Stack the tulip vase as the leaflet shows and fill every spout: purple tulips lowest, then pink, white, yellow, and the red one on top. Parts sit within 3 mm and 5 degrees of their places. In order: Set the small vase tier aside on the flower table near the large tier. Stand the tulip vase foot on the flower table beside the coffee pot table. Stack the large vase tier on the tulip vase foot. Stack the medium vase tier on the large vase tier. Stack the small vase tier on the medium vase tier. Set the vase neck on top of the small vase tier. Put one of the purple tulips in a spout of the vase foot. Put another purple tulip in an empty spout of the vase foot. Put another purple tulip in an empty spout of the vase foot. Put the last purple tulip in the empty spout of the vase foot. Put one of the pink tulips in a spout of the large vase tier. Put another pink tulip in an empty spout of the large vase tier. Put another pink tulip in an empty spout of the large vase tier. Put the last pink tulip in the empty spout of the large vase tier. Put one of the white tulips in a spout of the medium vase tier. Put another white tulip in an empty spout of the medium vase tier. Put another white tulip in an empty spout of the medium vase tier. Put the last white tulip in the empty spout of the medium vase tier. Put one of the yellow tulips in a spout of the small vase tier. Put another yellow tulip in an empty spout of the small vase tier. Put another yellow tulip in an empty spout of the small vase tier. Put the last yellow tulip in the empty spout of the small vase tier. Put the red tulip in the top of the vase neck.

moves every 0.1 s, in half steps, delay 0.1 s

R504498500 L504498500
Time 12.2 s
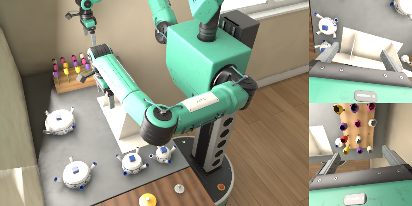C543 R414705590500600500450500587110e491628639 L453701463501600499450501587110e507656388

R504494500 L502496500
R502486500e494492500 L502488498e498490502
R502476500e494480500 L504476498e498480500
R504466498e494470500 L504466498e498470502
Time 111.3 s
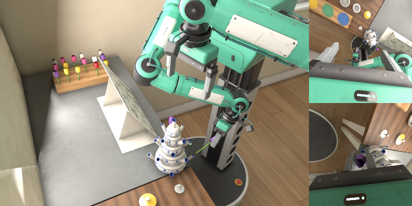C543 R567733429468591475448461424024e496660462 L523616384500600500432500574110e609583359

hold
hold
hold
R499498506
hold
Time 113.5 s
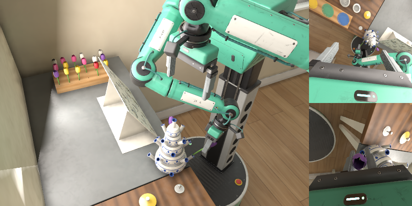C543 R559742429466591476448460424026e492667468 L523616384500600500432500574110e609583359

hold
R503496503
R506492501
R510492502497498497500
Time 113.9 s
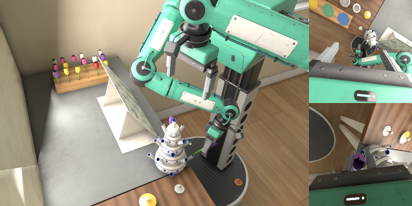C543 R559742429466591476448460424025e492667468 L523616384500600500432500574110e609583359

R510494502495496495500
R506496501
hold
R500498502498500500500
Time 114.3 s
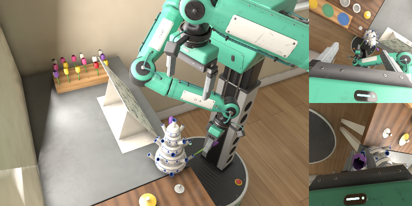C543 R560741429469591473448460424025e491667468 L523616384500600500432500574110e609583359

hold
hold
R493506503
R487514503502500500500
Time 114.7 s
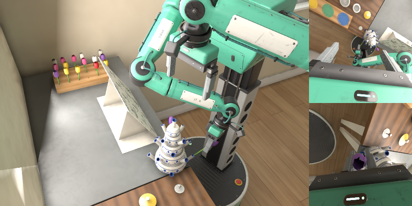C543 R560742429469591473448460424025e491667468 L523616384500600500432500574110e609583359

R483520504
R483520504
R485520503
R485518503
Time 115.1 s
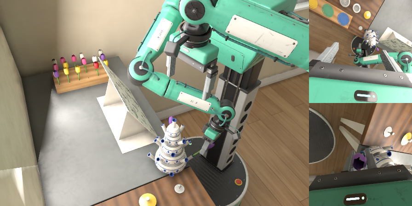C543 R557746429469591474448460424025e490668470 L523616384500600500432500574110e609583359

R485518503
R485516503
R489510504
hold
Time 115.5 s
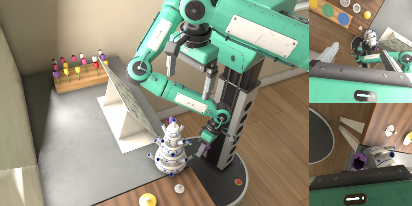C543 R554750429469591474448460424026e488669472 L523616384500600500432500574110e609583359

R500500502
hold
R500500502500500500523
hold
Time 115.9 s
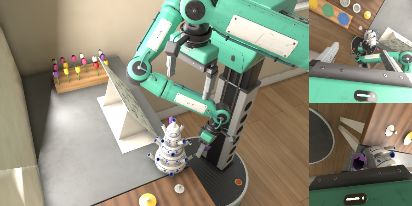C543 R553750429469591474448460424026e488669472 L523616384500600500432500574110e609583359

hold
hold
R503496505
R506482508
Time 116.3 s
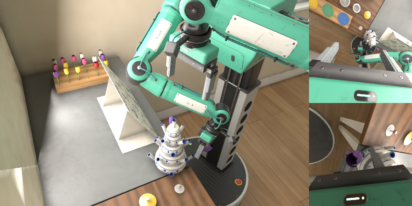C543 R553750429469591474448460424048e488669472 L523616384500600500432500574110e609583359

R512466511
R515450516
R520440519e497478487
R522436521e499476485
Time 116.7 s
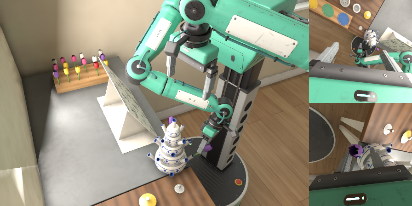C543 R556742432469591474448460424048e487667471 L523616384500600500432500574110e609583359

R518438527500502500497e496480489
R499446549498510500496
R477454573497516497500
R452462581493524496497
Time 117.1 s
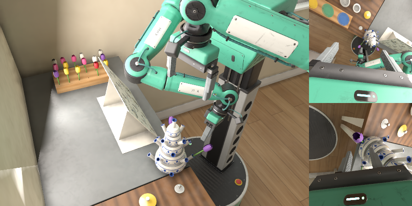C543 R558730440468591474445460427044e486664470 L523616384500600500432500574110e609583359

R432468579491530496500
R417470559491534496500
R408468532491536496500e423478568
R404464506491538496500e423466566
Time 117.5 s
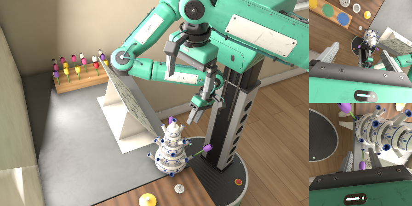C543 R542723453466591475429458444041e472664482 L523616385500600500432500574110e609583359

R402462488491536496500
R403458477491534496500
R403454475488534497500
R402452479488534497500
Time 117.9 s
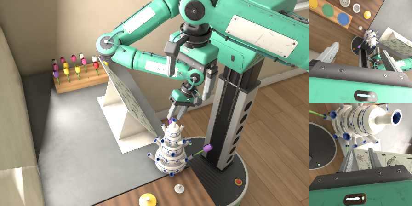C543 R521715450464591478415458467041e458657496 L523616384500600500432500574110e610583359

R403452484488532497500e452456563
R404450490488532497500
R404450496488532497500
R402450506490532498500
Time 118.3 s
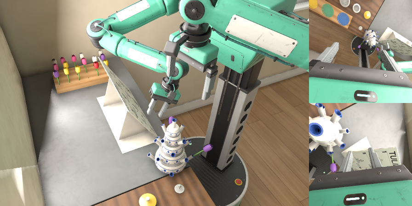C543 R500704446461590480409459493041e447649509 L523616385500600500432500574110e610583359

R402452514490530498500
R402454522488530497500
R403460529488532499500e478470585
R403466539488532499500e483470591
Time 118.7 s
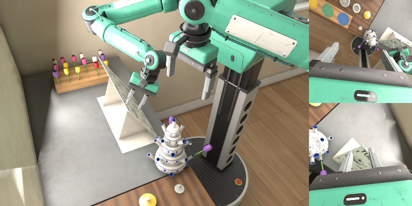C543 R479695449459589482409461517041e441642526 L523616385500600500432500574110e610583359

R405474546488532499500e488476598
R409482557488530499500e497484602
R411488564488530499500e502484605
R414494570488530499500e508484605
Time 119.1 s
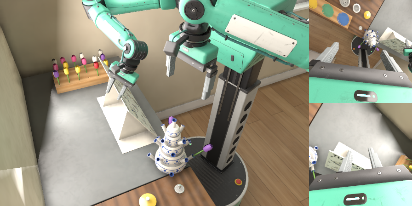C543 R458690459456588484416465540041e438637547 L523616385500600500432500574110e610583359

R417498573488530499500
R421502576488528499500
R425504577488526499500
R428506582488526499500
